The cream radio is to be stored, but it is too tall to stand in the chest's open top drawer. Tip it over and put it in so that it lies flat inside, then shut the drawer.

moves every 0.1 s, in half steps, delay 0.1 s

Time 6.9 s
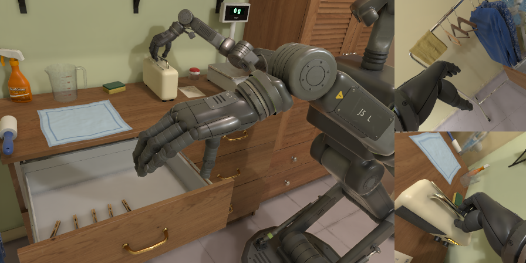C529 R462604606481596523416497446011t515534625i521561626m504560626r488561622l472564609e556585582 L498565340468594490590534528092t515507624i521400625m504399625r488399622l472400604e604564362

Rt500505500i500494500m500494500r500494500l501495500
Ri500494500m500494500r500494500l500495500
Rt500507498i500497499m500498499r500498499l500493500
Rt502519492i499492496m500497497r501495498l500494500
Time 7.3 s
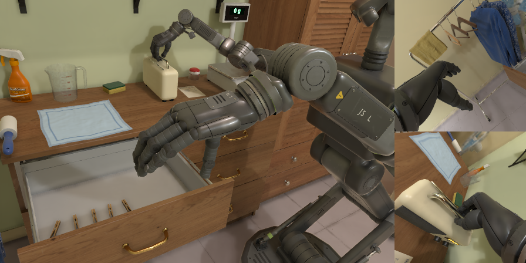C529 R463604606481596523416497446001t515538625i521554626m504553626r487556623l473557609e556585582 L498565340468594490590534528092t515507624i521400625m504399625r488399622l472400604e604564362

Rt504531485i499487493m500494495r501494497
Rt504532483i499487493m501492495
Rt504530484i499486493m501492496r501492497l500499500
R504490497t504528485
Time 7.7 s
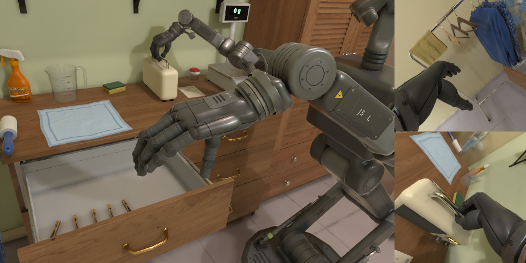C529 R463605606482596523416497446000t515542623i521551624m504552624r487557623l472551609e556586583 L498565341468594490590534528092t515507624i521400625m504399625r488399622l472400604e604564362

R505478495t504527486r501491496
R507464492
R510448488i496486493
R516444480i496484492m500495497r501494498
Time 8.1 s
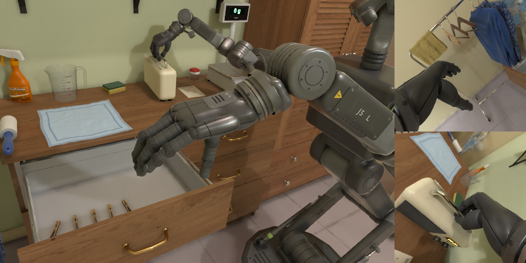C529 R462603606482596523416497446000t517543623i524551624m505550624r488554622l472551609e556585582 L497565341468594490590534528092t515507624i521400625m504399625r488399622l472400604e604564362

R519444476r501496498
R518454478i497483492
R513470485r500495498
Ri499482491r500497498
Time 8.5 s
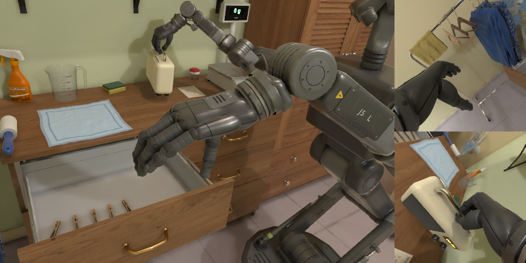C529 R465594602482595523416497447000t516543623i520552624m504550624r488553621l472551609e557583583 L498565340468594490590534528092t515507624i521400625m504399625r488399622l472400604e604564362

Rt502527486r500495498
hold
Rm500495498r501495498
R505488497500500500500
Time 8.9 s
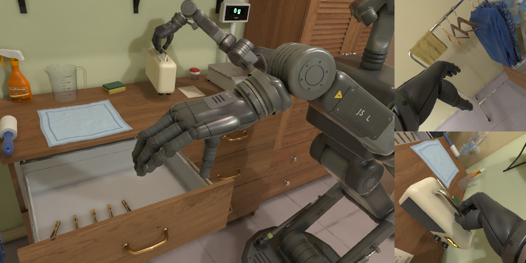C529 R465594602482596523416497447000t516543623i522552624m504550624r487554621l472551609e557583583 L497565341468594490590534528092t515507624i521400625m504399625r488399622l472400604e604564362

R507488494
R507490486
R509490474502500500500
R510490459504498499500
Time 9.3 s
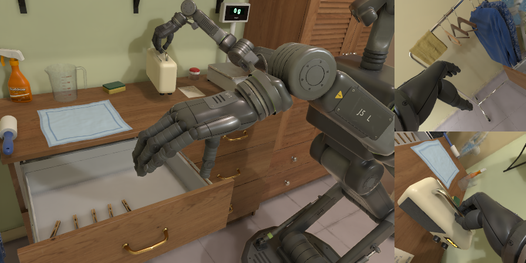C529 R465594601482596523416497446000t516543623i522551624m504550624r488554621l472551609e557583583 L498565340468594490590534528092t515507624i521400625m504399625r488399622l472400604e604564362

R513488444504498499500t502527487i497482491
R516490427504498497500
R519490414505498495500
R520490398505496495500
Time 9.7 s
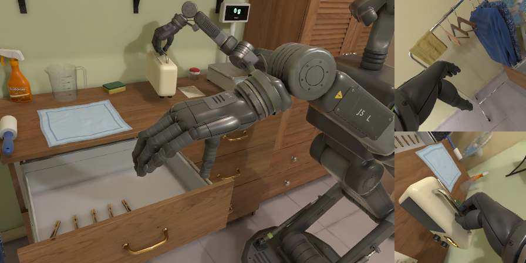C529 R467594591483595525416500445000t516543623i521552624m504550624r488554621l472551609e559586585 L498565340468594490590534528092t515507624i521400625m504399625r488399622l472400604e604564362

R522488387507496496500
R522490381507496496500e484512483
R522490379507496494500e476508474
R520488379507496494500i498480490l500499500
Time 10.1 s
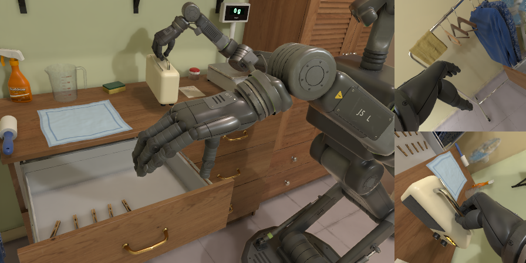C529 R470593569485594530418505444000t516543623i521552624m504550625r488554621l472551609e557589583 L498565340468594490590534528092t515507624i521400625m504399625r488399622l472400604e604564362

R520486379507496494500
R522490381507496494500
R522490381507496494500
R520490379507496494500
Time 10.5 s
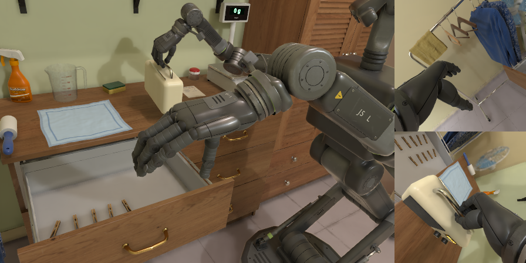C529 R474593545489593534420512442000t516543624i522551624m504550625r488554622l472550609e550591575 L498565340468594490590534528092t515507624i521400625m504399625r488399622l472400604e604564362

R520488381507496494500
R522490379507496492500
R522488381507496492500e462486424
R520490381505496493500e468466435
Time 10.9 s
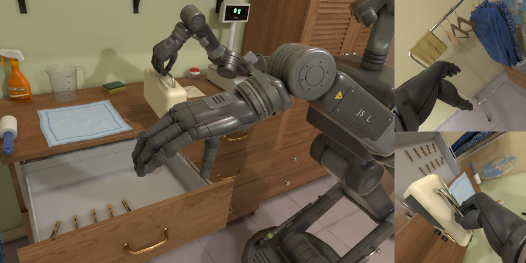C529 R477593521492592539422518440000t516543624i522551624m504550625r488554621l472550609e541592560 L498565340468594490590534528092t515507624i521400625m504399625r488399622l472400604e604564362

R520490381505496495500e473458438
R522490381505496495500e473454430
R521490383507496492500e478462423
R519490394505496495500e483464426
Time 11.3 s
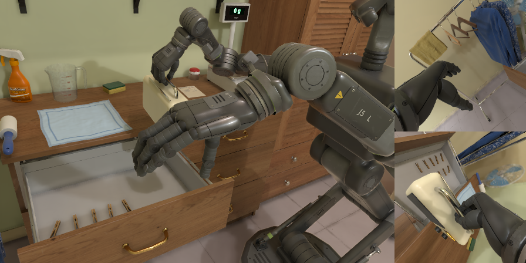C529 R481593497495591542425524439000t516543624i522551624m504550625r488554621l472550609e535585547 L498565340468594490590534528092t515507624i521400625m504399625r488399622l472400604e604564362

R517490407503496495500e488468431
R515490423504498497500e491474435
R514488438504498497500t501526487i497480490m501494497r501494497e496486442
R511490453502498498500e499492455
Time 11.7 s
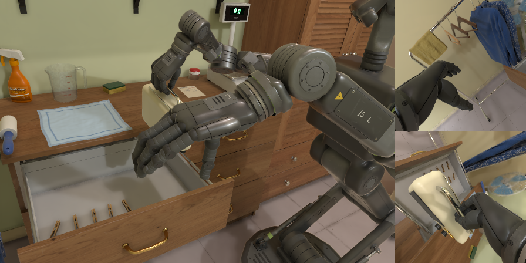C529 R484593478498589545427529438000t516543623i522551624m504551625r488554622l472550609e532578533 L498565340468594490590534528092t515507624i521400625m504399625r488399622l472400604e604564362

R508490468e499492467
R505492485e500498482
Re500496492
Ri498479489m500495497r500495498
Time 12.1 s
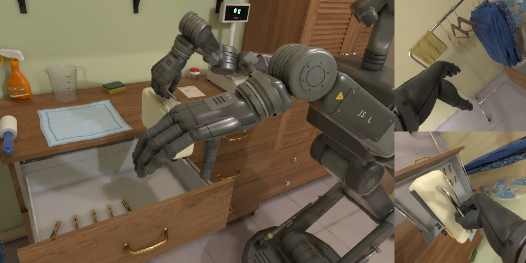C529 R485593471498589546428531438000t516543623i522551624m504550625r488554621l472550609e532577526 L498565340468594490590534528092t515507624i521400625m504399625r488399622l472400604e604564362

hold
R504492499
hold
hold
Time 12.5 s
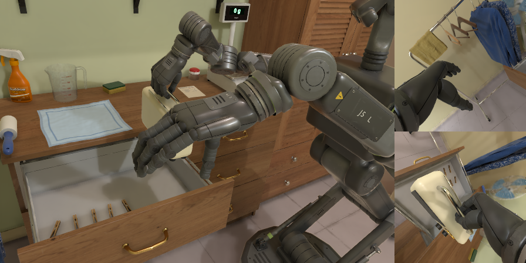C529 R485593471498589546428531438000t515543623i520551624m504550624r487554621l472550609e532577526 L498565340468594490590534528092t515507624i521400625m504399625r488399622l472400604e604564362

R506488499
hold
hold
hold
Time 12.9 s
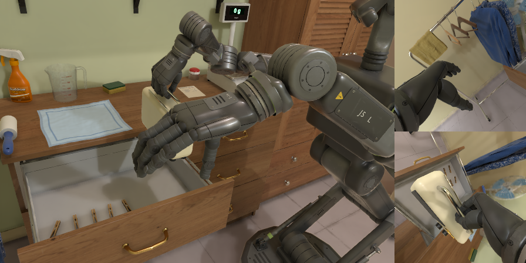C529 R485592471498589546428531438000t515543623i520551624m504550625r487554621l472550609e532577526 L498565340468594490590534528092t515507624i521400625m504399625r488399622l472400604e604564362

R504492499
R504500499502500500500e498508490 L502506502e491512504
R502514500e495530485 L502520502e484534503
R502530498e490552484 L500540500500500498500e480556502
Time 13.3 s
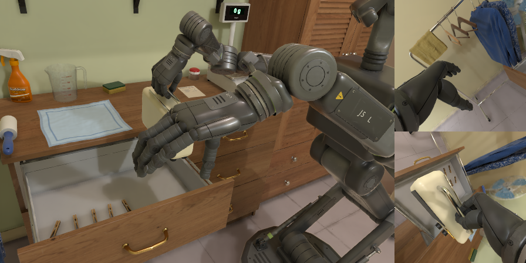C529 R485593471498589546428531438000t515543623i520551624m504550625r487554621l472550609e532578526 L498565340468594490590534528092t515507624i521400625m504399625r488399622l472400604e604565362

R502542498e489564484 L500550498e479570498
R502550498i499478488r501494498e487568486 L500556500e482576493
R502546500500500500500e487564488 L502550500500500500500e484572493
R504534499e485554489 L504542501e484562493
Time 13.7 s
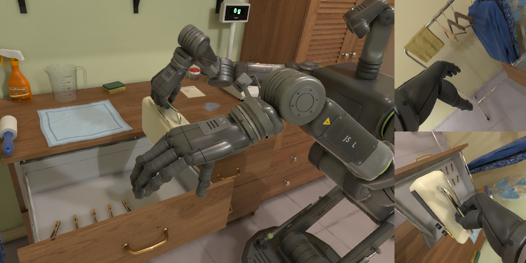C529 R485603470499589546428532438000t515543623i520551624m504550625r487554622l472550609e530591524 L497576340469594490590533528092t515507624i521400625m504399625r488399622l472400604e601579361

R504528499500500500500e485548489 L504538501e484558493
R504532499e484544493 L504540501e484560493
R502532500e484538499 L504538501e482558493
R502534500e483534506 L502540502e482560493
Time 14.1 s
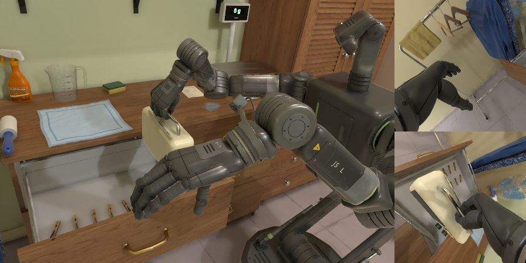C529 R485612470499589546428532438000t515543623i521551624m504550625r487554622l472550609e527602523 L497586340469594490590533528092t515507624i521400625m504399625r488399622l472400604e599592359

R502534502e483532507 L502540502e480560494
R504532501e483530507 L504538501e480560494
R504528499e483526505 L504532501e480556494
R504526499e481526506 L506530501e478556494
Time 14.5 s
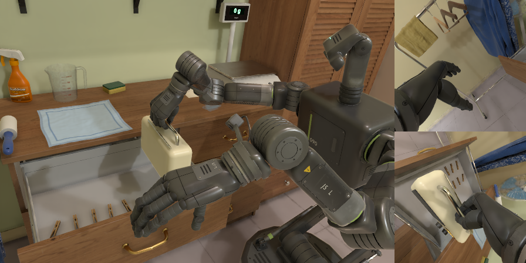C529 R484621470499588547428532438000t515543623i521551624m504550625r487554622l472550609e524610526 L497595340469594490590533528092t515507624i521400625m504399625r488399622l472400604e596605357

R504524501t502525488i498477488m501496498r501493497e481528506 L507528503e476558494
R506516501e480526502 L507520503e473554497
R506502501e488518500 L509506504500500502500e476538501
R506488501498500502500e494504501 L509492504e485516505
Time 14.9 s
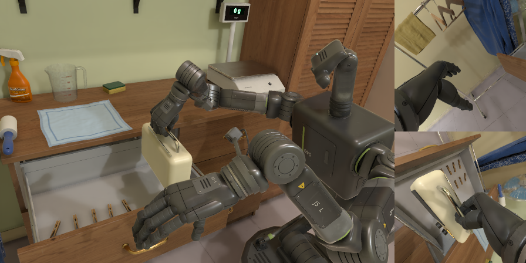C529 R485628471499588547428532438000t515543624i521551624m505550625r487554622l472550609e520616528 L497601340469594490590533528092t515507624i521400625m504399625r488399622l472400604e592616355

Re500494502
L506496501
hold
hold
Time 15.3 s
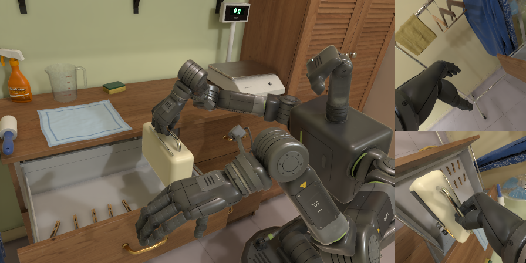C529 R486626471498589546428531438000t515542624i521550624m505550625r487554622l472550609e519616528 L498599341468594490590534528092t515507624i521400625m504399625r488399622l472400604e590618355

R502504498502500498500
R504512499505500495500e502498502
R506524501507500493500i498477487m500497499e503494506 L504498501
R505530503508500490500e501490508
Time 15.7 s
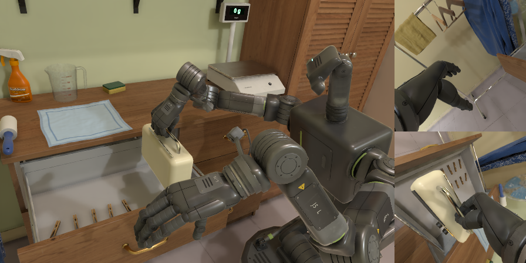C529 R485629471500588547429533438000t515542624i521550624m505550625r487554622l472550609e519616528 L498600340468594490590534528092t515507624i521400625m504399625r488399622l472400604e590618355

R505544503512500488500e501492506
R504554501513500485500e500490502
R506560501514500485500e502488500
R507564503514500485500e502490500
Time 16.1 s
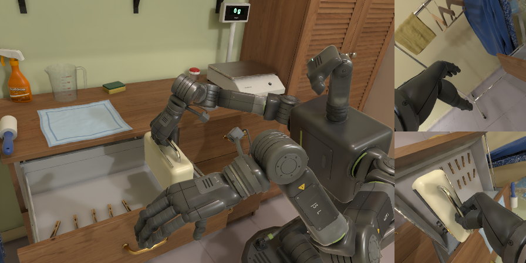C529 R486639472507584554432544441000t515542624i520550624m505550625r487553622l472550609e519614530 L498600340468594490590534528092t515507624i521400625m504399625r488399622l472400604e590618355

R505558503512500486500e501494496
R505550503508500488500e498506490
R504540499507500493500r502493497l500499500e498514490
R502530498e498514488
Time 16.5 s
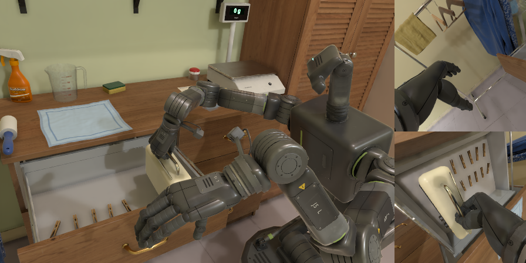C529 R487652473516578561437555445000t515542624i520550624m505550625r487553622l472550609e519614530 L498600340468594490590534528092t515507624i521400625m504399625r488399622l472400604e590618355

R490518492502500498500e499510486
R479510484r501494497
R460508473496500501500
R444512464494502501500m500493495
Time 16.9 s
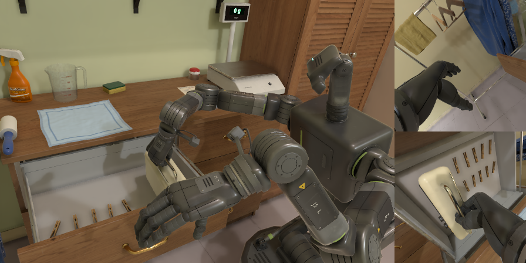C529 R485658472518576562438558447000t515542624i520550624m505550625r488553622l472549609e519616527 L498600340468594490590534528092t515507624i521400625m504399625r488399622l472400604e590618355

R433520456494502499500t505531484i499481490r500497499
R431534456496500499500 L500500500
R433546458494500501500i499482490m501495497r500497499
R438560461494500501500i499484491r501496499
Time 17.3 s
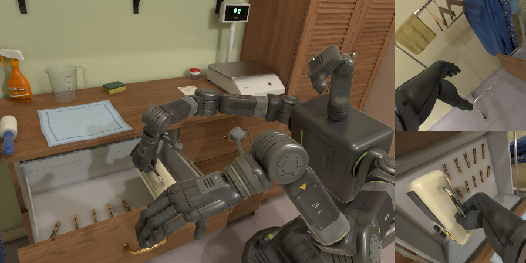C529 R472661463519579559438556445000t512543623i520546622m504548624r488552621l472549609e519617514 L498600340468594490590534529092t515507624i521400625m504399625r488399622l472400604e590618355

R447572467494500499500t507531484i499491496
R459582475496500499500
R478586490496502499500i498492497r500497498
R493566503492500501500t504529485r500495498l501499499
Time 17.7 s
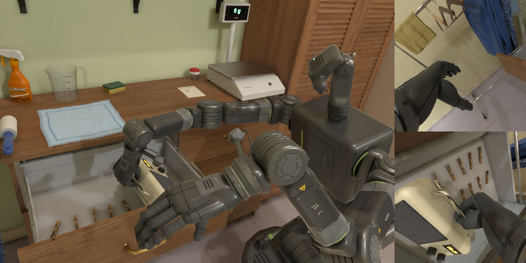C529 R460673455520580556438555443000t515544623i525546622m505549624r488552622l472549609e522621495 L498601340468594490590533529092t515507624i521400625m504399625r488399622l472400604e590619355

R515558514492500501500t503527486i493487493l502498499 L507490505
R526554520492500501500t503525487i493484492l503498499
R528554519i494483491 L504496501
R521548514494502501500i496481489r501496498l504498499 L500498502
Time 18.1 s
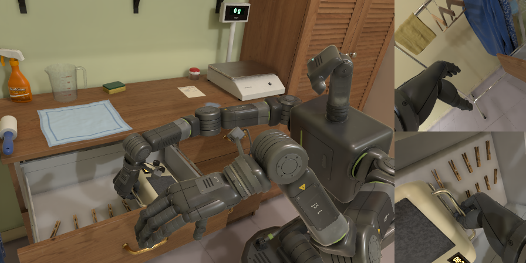C529 R461686457520582553438552442000t514547622i523549624m505550624r488550621l471549609e521628500 L498600340468594490590534528092t515507624i521400625m504399625r488399622l472400604e590618355

R514538510
R507526507496500499500i498480489
R507516503r500498499l502499499
Rt505523488r500499500
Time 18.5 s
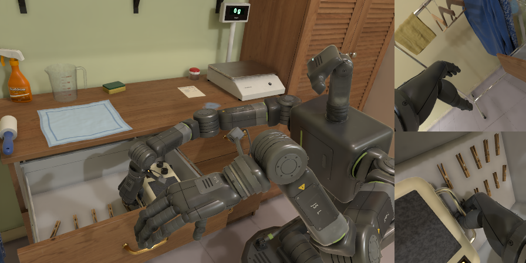C529 R463695459520584551438551441000t513547622i521549624m505551625r488548621l472549609e521634506 L498600340468594490590534529092t515507624i521400625m504399625r488399622l472400604e590618355

hold
hold
R502500502t504518492i498485492m500494497l502500500
Rt501506498i499495498m500498499l501500500 L502498502
Rt500499500i500501500m500501500r500501500l500501500
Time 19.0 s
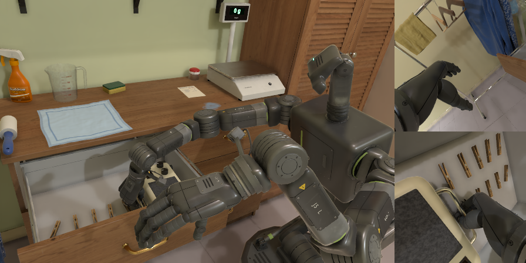C529 R464696459520584550438551440000t513547622i522549624m504551625r488548621l472549609e521634506 L498600340468594490590534528092t515507624i521400625m504399625r488399622l472400604e590618355

Ri500501500r500502500
Rt500499500i500501500m500502500r500503500l499502500
Rt500498500i500502500m500503500r500503500l499503500
Rt500493500i500506500m500507500r500508500l500507500
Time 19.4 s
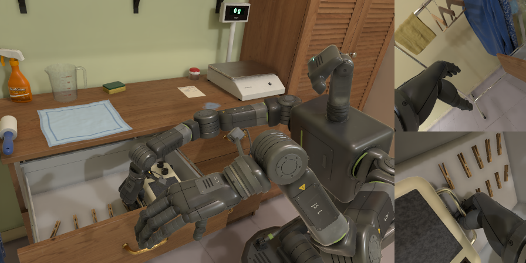C529 R464696458520584550438551440000t512545622i522551624m504553625r488550621l471551609e521634506 L498600340468594490590534528092t515507624i521400625m504399625r488399622l472400604e590618355

Rt502486501i500510501m500508500r500508500l501511500
Ri500509501m500507501r500509501
Rt502492502r499507501l500508501
Rt502494502i499503500m500502500r499505501l500505500
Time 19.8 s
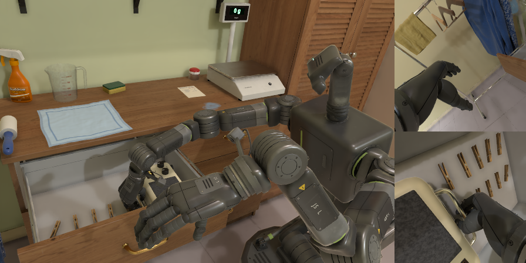C529 R464696458520584550438551440012t514534623i522561625m504562625r488560621l472562609e521634506 L498600340468594490590534529092t515507624i521400625m504399625r488399622l472400604e590618355

Rt502495502
R502496502t502493501i500502500m500502500r500503500l501503500
R496486491t502493501m500502500r500502500
R490472478t501493501
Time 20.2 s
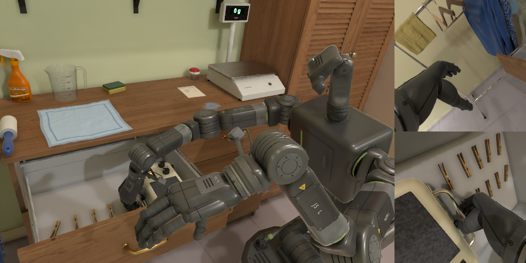C529 R463696458520584550438551440018t515531624i521564625m504564625r487565622l472567609e521634506 L498600340468594490590534528092t515507624i521400625m504399625r488399622l472400604e590618355

R487448466t500497500i500501500
R490430457498502502500t499502499
R503414451497506505500
R516408446493510507500
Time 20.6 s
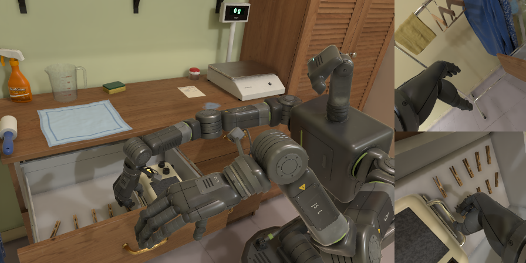C529 R461685450520585549437550441023t516527624i521565625m504565625r487565622l473567609e523629496 L498600340468594490590534529092t515507624i521400625m504399625r488399622l472400604e590618355

R524404443492510510500t500501500e503452481
R528402442490512510500e504450479
R528402442489512508500e511450471
R530404441489512508500
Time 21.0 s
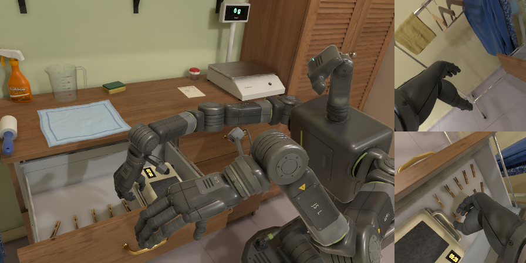C529 R465666438519589543429542443021t515528624i521565625m504565625r487565622l473567609e523619492 L498600340468594490590534528092t515507624i521400625m504399625r488399622l472400604e590618355

R533410439490514510500
R538418434490514510500t500502500i500498500m500498500r500497500l500497500
R549436426488514510500t500504500i500496500m500495500r500495500l500495500
R560454419488516510500i500496500r500495500l500495500
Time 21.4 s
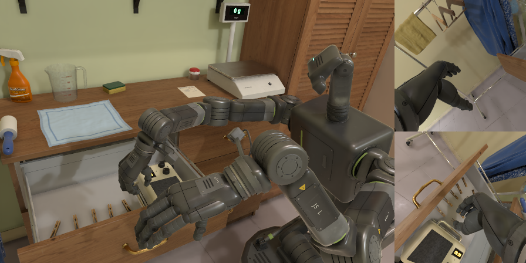C529 R471649424516593534422533447019t515529624i521564625m504564625r487564622l473566609e526610486 L498600340468594490590534529092t515507624i521400625m504399625r488399622l472400604e590618355

R570474418488516512500t500504500i500496500m500495500r500495500l500495500e520484466
R573488415486516513500t500504500i500496500m500495500r500495500l500495500e520484466
R574500417486516513500i500496500m500495500r500495500l500495500e524492463
R569512422488516510500t499504500i500495500m500495500r500494500l500495500e527506458
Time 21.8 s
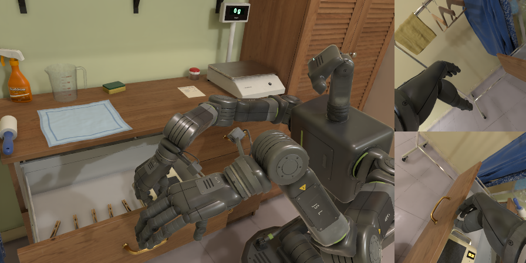C529 R485645406511596524414521454008t516534624i521558625m504557625r487557622l472559609e530606479 L498600340468594490590534529092t515507624i521400625m504399625r488399622l472400604e590618355

R551538446491512508500t499504500i500495500m500495500r500495500l500495500e516522468
R529566472495508505500t500504500i500495500m500496500
R506578501t500504500i500495500
R496572521501506504500t500504500i500497500
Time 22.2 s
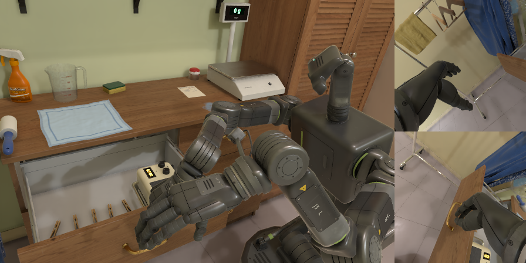C529 R494654395507598519409514460000t515539624i521553626m504551625r487551622l472553609e533610474 L498600340468594490590534529092t515507624i521400625m504399625r488399622l472400604e590618355

R487546539503510507500t500501500m500499500
R485522550506514511500t501509497i499494498m500497499
R479506559507516515500t502520491i498488495m500494497
R475506570509520517500t503523490i498487494e482496536
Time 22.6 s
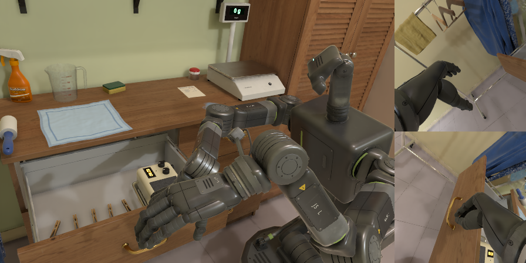C529 R491663402503598521406510467000t515542624i521551626m504549625r487551622l477553609e529615479 L498600340468594490590534529092t515507624i521400625m504399625r488399622l472400604e590618355

R467506586512524518500t502513495i500491496m501497498e479494543
R463504596512528520500t502503499i501496498m501500500e480496544 L499496506
R461506605514530522500t501500500i501497499m500501500e480500546 L499498504
R460504603515530524500i500498499e485500541 L502494502
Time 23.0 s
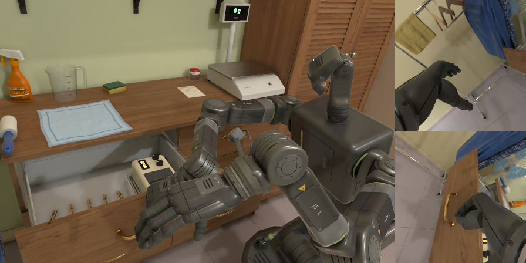C529 R485664418493595529402498482000t515543623i521552625m504550625r487551622l477552609e525614487 L498600340468594490590534528092t515507624i521400625m504399625r488399622l472400604e590618355

R462506601515530524500e487502539
R462504601513530524500m500499500e489504537
R462506601515530524500e490508534 L502500502
R460506601515530524500e492508532
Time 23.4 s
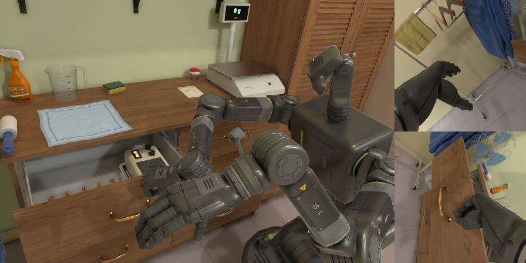C529 R476666438485590540402482502000t514542624i522552625m504550625r487551622l477552609e522614496 L498600340468594490590534529092t515507624i521400625m504399625r488399622l472400604e590618355

R462508601515530524500e491510530
R460508601513530524500e491514530
R460506599513528524500e493516528
R462506601515528524500e497514525
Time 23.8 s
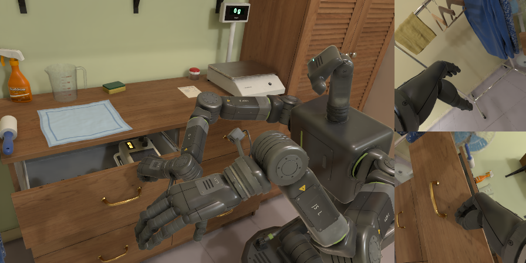C529 R468667458479582553408465519000t514542624i522552625m504550625r488549621l473553609e520616503 L498600340468594490590534529092t515507624i521400625m504399625r488399622l472400604e590619355

R462506601515530524500e498516521
R462508599515530524500e497518517
R463508593512526522500
R467506582510522521500
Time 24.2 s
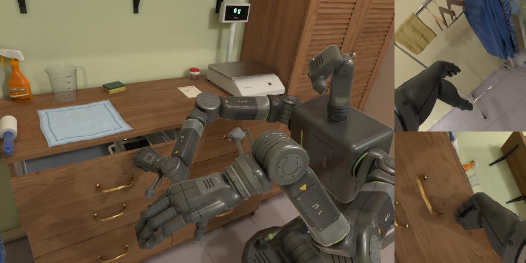C529 R461669478478572565421448531000t514542624i522552625m504549625r488549621l473553609e519619507 L498600340468594490590534529092t515507624i521400625m504399625r488399622l472400604e590618355

R474502566507516515500i500497499
R483502550505510507500
R487502541503506504500
R487502537i499497499
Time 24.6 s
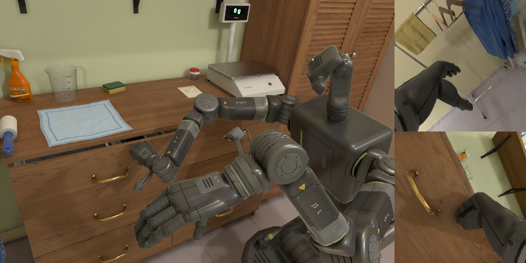C529 R455669490479567571429440536000t515542624i522552625m504549625r487551622l473553609e519621511 L498600340468594490590534528092t515507624i521400625m504399625r488399622l472400604e590618355

R485500537500502502500
R485500539500502502500e499498516
R487502539e501496516
R490500534t501503499
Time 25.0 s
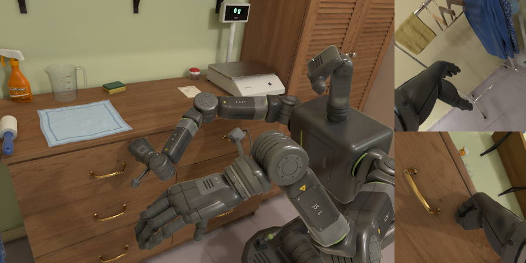C529 R452670497479566572430438537000t515542624i521551625m504548624r487551622l473553609e519622515 L498600340468594490590534529092t515507624i521400625m504399625r488399622l472400604e590619355

R494500522
R499500506500500500500
hold
hold
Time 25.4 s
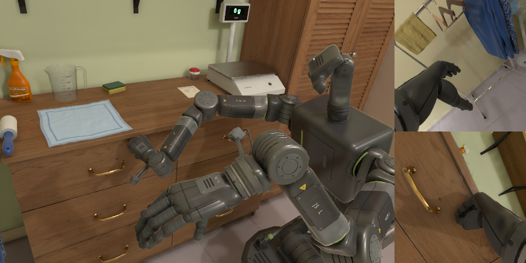C529 R451670500479566572431438537000t515542624i521551625m504548624r487551622l473553609e519621518 L498600340468594490590534529092t515507624i521400625m504399625r488399622l472400604e590618355

hold
R508496490498498498500t501501500i500498500m500503501r500502500l500501500
R518494476495494495500t500494501i500506501m500511502r500508501l499507501
R530490454494490491500t500486501i500514500m500515502r500517501l499514500
R541488439494488489500t500484500i500518500m500516500r500513500l500516500
